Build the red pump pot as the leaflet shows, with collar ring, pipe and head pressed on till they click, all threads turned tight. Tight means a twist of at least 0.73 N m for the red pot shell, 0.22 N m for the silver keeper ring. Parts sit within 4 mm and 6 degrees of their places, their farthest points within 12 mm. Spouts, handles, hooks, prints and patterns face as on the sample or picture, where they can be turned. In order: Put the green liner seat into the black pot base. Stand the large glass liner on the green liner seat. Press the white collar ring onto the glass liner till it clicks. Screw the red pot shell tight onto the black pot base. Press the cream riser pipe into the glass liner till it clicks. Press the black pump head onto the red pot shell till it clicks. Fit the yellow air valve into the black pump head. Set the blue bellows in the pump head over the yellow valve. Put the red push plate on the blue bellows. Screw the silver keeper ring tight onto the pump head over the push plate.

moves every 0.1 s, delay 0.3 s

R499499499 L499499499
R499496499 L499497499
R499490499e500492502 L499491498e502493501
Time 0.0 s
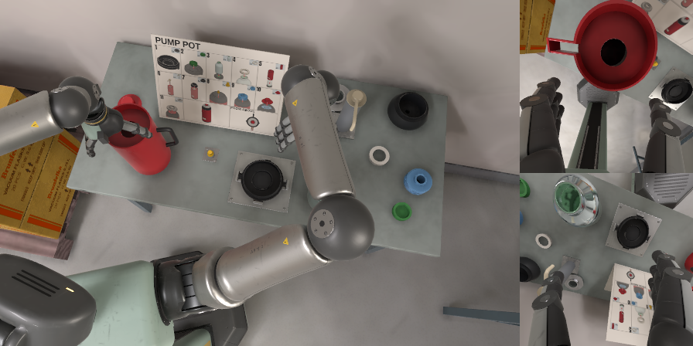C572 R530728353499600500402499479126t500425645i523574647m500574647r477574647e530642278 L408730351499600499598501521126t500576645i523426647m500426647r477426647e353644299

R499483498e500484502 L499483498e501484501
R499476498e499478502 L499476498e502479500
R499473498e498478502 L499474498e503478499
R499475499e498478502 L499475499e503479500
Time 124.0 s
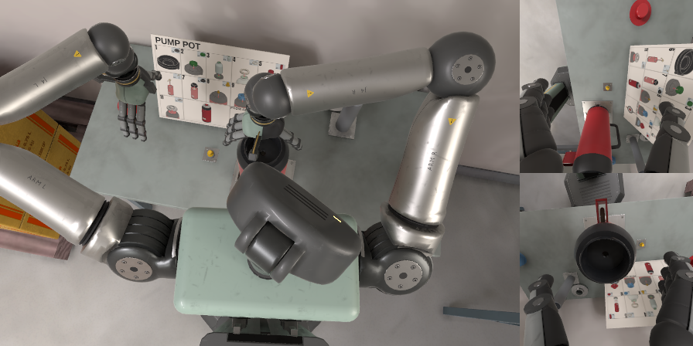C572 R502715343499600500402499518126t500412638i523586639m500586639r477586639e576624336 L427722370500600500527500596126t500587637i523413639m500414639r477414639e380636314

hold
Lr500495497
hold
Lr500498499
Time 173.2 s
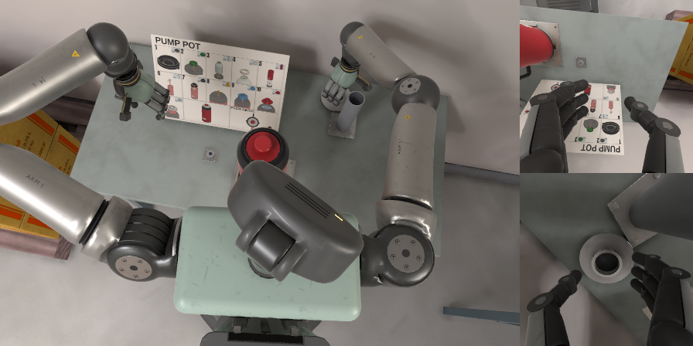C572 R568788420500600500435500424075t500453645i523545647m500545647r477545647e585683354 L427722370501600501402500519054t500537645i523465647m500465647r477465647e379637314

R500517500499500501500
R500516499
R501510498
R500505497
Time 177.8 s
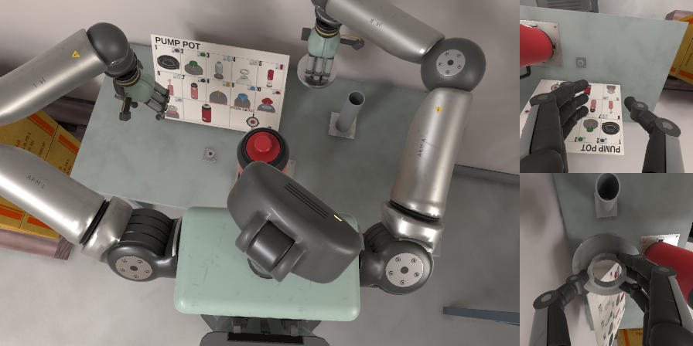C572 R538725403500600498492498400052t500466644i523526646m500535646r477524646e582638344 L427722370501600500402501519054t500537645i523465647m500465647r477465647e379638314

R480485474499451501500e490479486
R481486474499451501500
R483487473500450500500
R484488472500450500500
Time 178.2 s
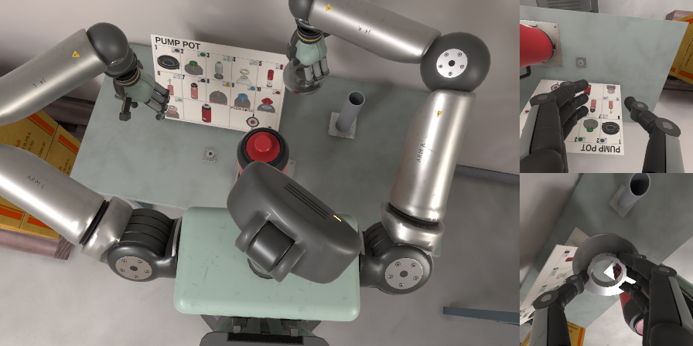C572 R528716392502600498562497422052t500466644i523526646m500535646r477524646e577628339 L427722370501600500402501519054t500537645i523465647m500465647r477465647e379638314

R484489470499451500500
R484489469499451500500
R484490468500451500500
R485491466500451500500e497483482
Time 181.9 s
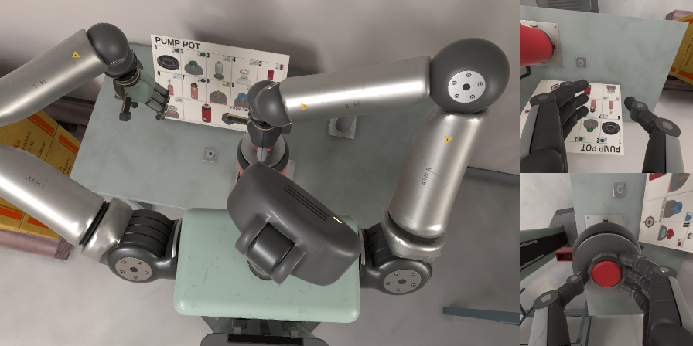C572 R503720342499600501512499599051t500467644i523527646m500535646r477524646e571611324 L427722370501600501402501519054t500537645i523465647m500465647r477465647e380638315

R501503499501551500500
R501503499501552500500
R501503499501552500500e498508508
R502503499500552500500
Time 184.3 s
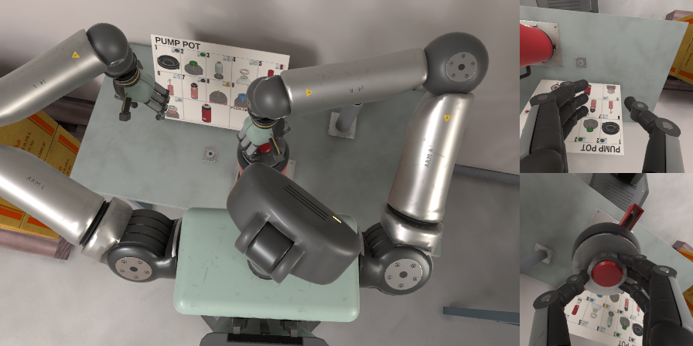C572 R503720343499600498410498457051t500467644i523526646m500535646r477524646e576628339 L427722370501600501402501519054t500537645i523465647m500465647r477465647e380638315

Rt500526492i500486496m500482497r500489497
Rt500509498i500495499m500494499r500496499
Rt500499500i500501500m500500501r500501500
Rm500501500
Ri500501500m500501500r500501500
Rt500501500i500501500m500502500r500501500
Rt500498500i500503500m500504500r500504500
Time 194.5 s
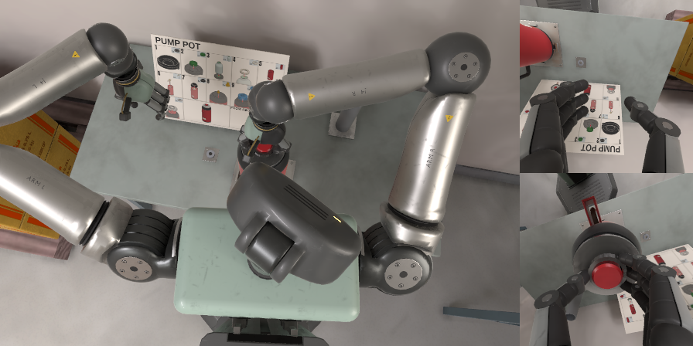C572 R503721343498600501408498540050t500468644i523526646m500535646r477527646e577627338 L427722370501600501402501519054t500537645i523465647m500465647r477465647e380638314

R501501498500506500500
R501501498500507500500
R501501498500506499500
R501501499500505499500
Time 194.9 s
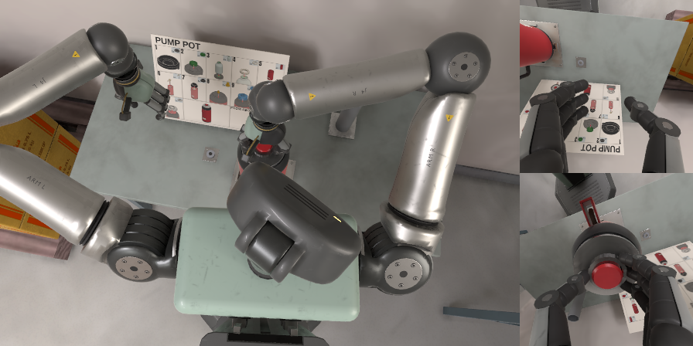C572 R503721343498600501410498543050t500468644i523526646m500535646r477527646e577628339 L427722370501600500402501519054t500537645i523465647m500465647r477465647e380638315

hold
hold
R501500498t500526492i500487496m500484497r500486497
Rt500509498i500495499m500495499r500495499
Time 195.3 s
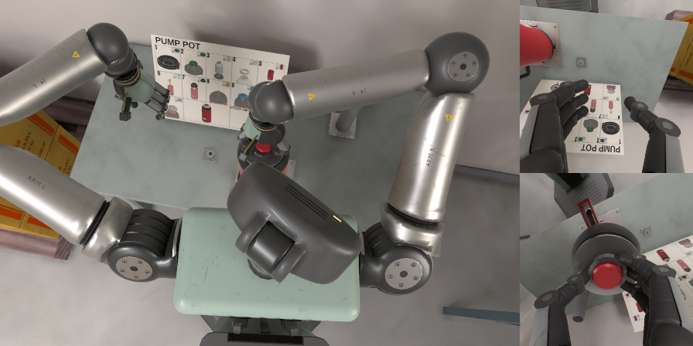C572 R503721342498600501412498548050t500468644i523526646m500535646r477527646e576628339 L427722370501600500402501519054t500537645i523465647m500465647r477465647e380638314

Rt500499500i500501500m500501500r500501500
hold
Ri500501500
Rt500499500i500501500m500501500r500500499
Rt500498500i500503500m500503500r500502500
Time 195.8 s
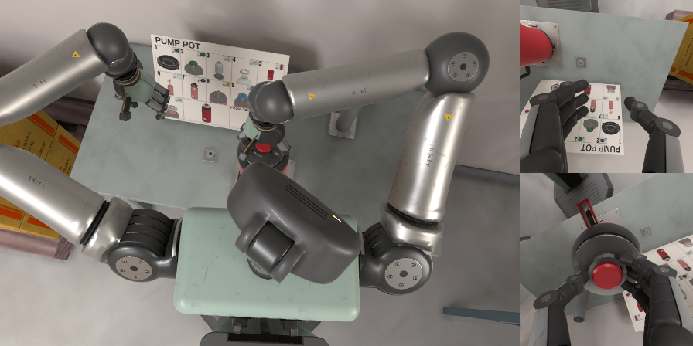C572 R503721342498600501413498549054t500466644i523527646m500537646r477529646e577628339 L427722370501600500402501519054t500537645i523465647m500465647r477465647e380638314

Rt500493500i500510500m500507500r500508500
Rt500489500i500517500m500509500r500514500
R501500499t500488500i500512500m500506500r500512500
Rt500489500i500506500m500502500r500506500
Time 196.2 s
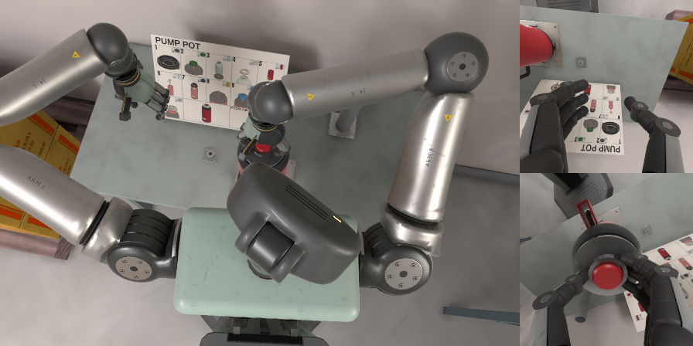C572 R503721342499600501414498550057t500465644i523529646m500539646r477531646e576628339 L427722370501600500402501519054t500537645i523465647m500465647r477465647e380638315

Rt500492500m500499500r500501500
R501499499m500498500
R501496499t500502500m500497500
R501491499t500507500i500497500r500497500
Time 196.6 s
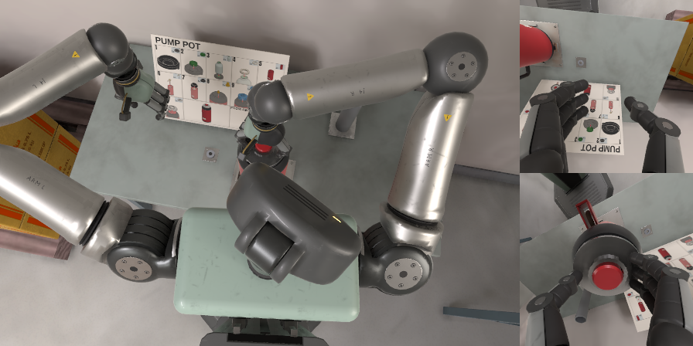C572 R503721342499600501414499551075t500453644i523542646m500545646r477543646e576628339 L427722370501600500402501519054t500537645i523465647m500465647r477465647e380638315

R501484498t500515500i500494500m500495500r500494500
R501478498t500501500i500501500m500499500r500499500e503488490
R500472499t500502500i500501500m500499500e503484487
R500468498t500497500i500503500m500501500r500503500e502479482
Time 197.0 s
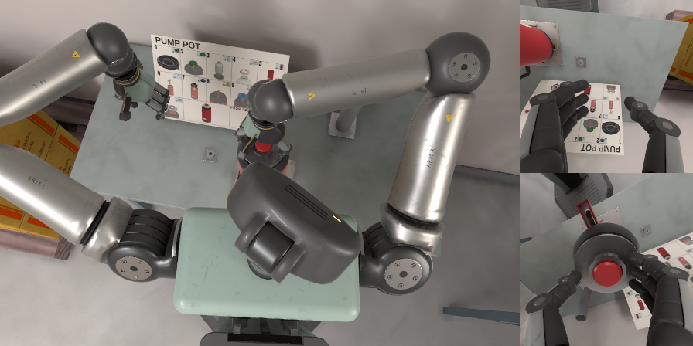C572 R503718343499600501414498551071t500454645i523541646m500543646r477541646e576627338 L427722370501600500402501519054t500537645i523465647m500465647r477465647e380638315

R501469498e502477479
R501475498e501483482
R501482499e501491490
R501489499e500496495
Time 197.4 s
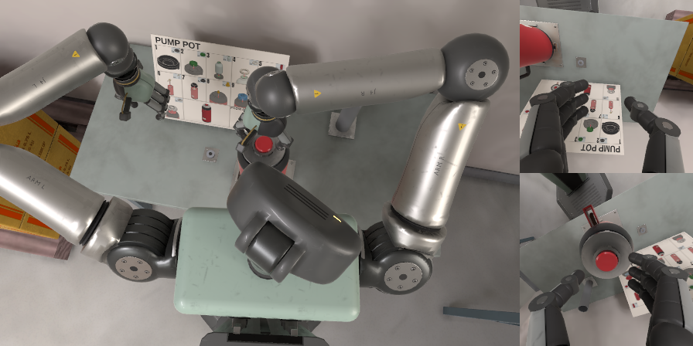C572 R503706342499600501414498551066t500458645i523541646m500541646r477541646e578620332 L427722370501600500402501519054t500537645i523465647m500465647r477465647e380638315

R501494500e500498498
hold
hold
hold
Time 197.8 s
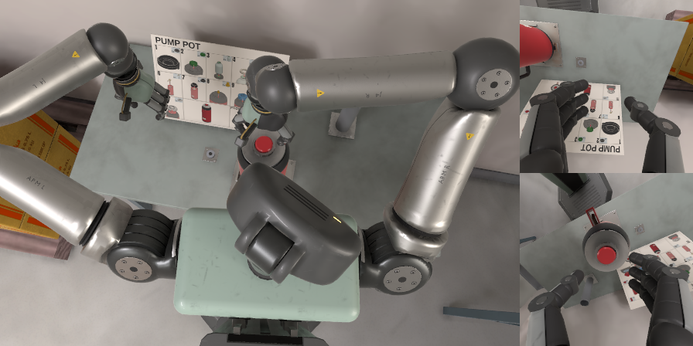C572 R503699342499600501414498551067t500457645i523541646m500542646r477542646e578615327 L427722370501600500402501519054t500537645i523465647m500465647r477465647e380638315

hold
hold
R501500499
hold
R501500499
hold
hold
R501500499500500501500
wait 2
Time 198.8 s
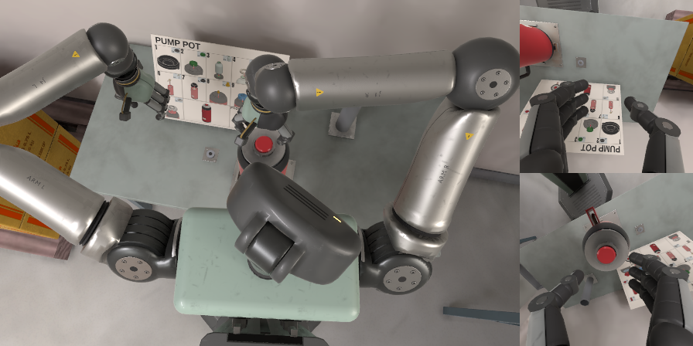C572 R503699342499600501414499551067t500457645i523541646m500542646r477542646e578615327 L427722370501600500402501519054t500537645i523465647m500465647r477465647e380638315

hold
hold
hold
hold
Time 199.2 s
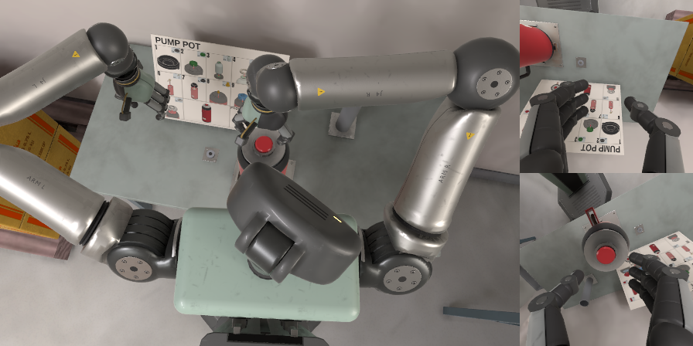C572 R503700343498600501414498551067t500457645i523541646m500542646r477542646e578615327 L427722370501600500402501519054t500537645i523465647m500465647r477465647e380638315

hold
hold
hold
hold
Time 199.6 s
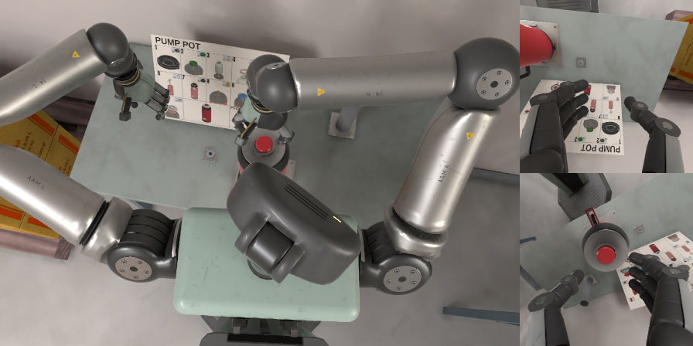C572 R503700343498600501414498551067t500457645i523541646m500542646r477542646e578615327 L427722370501600500402501519054t500537645i523465647m500465647r477465647e380638315

hold
hold
hold
hold
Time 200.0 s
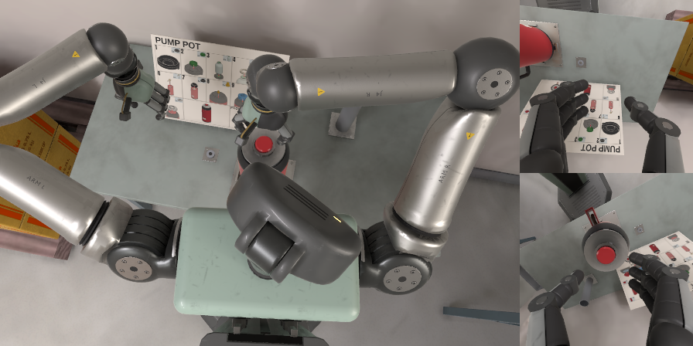C572 R503700343498600501414498551067t500457645i523541646m500542646r477542646e578615327 L427722370501600500402501519054t500537645i523465647m500465647r477465647e380638315

done
